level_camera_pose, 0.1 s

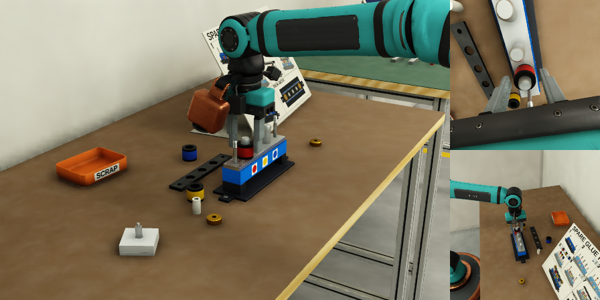R 37 476 1170, 0 100 -1, 85 -1 -53, 48. Camera 573, 0 39 92, 100 1 0
R509619543500600499585499447048

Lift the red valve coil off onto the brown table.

R509620543500600500585500447048
